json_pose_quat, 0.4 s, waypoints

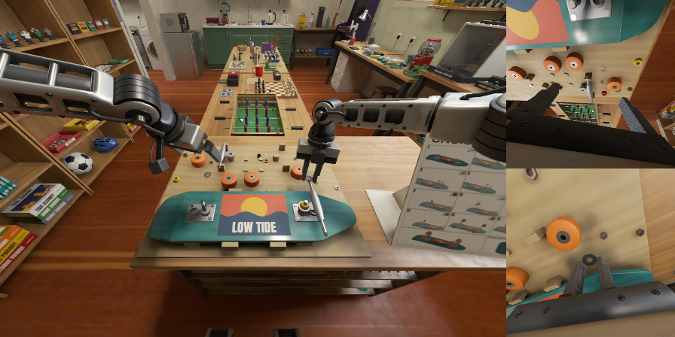R 488 -183 60, -20 5 -98, -24 -97 0, 24. L 479 151 170, 45 -15 -88, 31 95 0, 110. Base. Head 0 45. Camera 121 0 468, 71 0 -71, 0 -100 0
{"right": {"position": [0.488, -0.183, 0.060], "rotation": [0.011, -0.988, 0.118, 0.102], "gripper": 0.024}, "left": {"position": [0.479, 0.151, 0.170], "rotation": [0.238, 0.154, 0.958, -0.037], "gripper": 0.110}, "base": [0.000, 0.000, 0.000], "head": [-0.002, 0.786]}

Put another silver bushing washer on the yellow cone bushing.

{"right": {"position": [0.427, -0.159, 0.163], "rotation": [0.030, -0.940, 0.328, 0.090], "gripper": 0.021}, "head": [-0.004, 0.784]}
